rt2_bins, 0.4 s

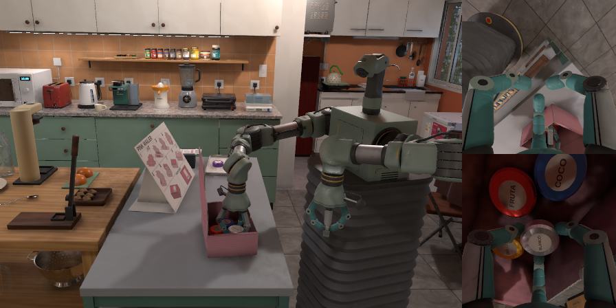R 534 38 33, 0 0 -100, -99 14 0, 51, tips 0 -33 146, 29 17 146, -29 17 146. L 349 304 150, 0 0 -100, 53 85 0, 23, tips 0 20 133, 17 -10 133, -17 -10 133. Base. Camera 895 1152 693, -28 -91 -31, -96 28 2

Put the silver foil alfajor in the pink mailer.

0 128 128 124 128 128 128 191 128 128 128 128 128 128 128 128 128 128 128 128 128 128 128 213 128 128 128 128 128 128 128 128 128 128 128 128
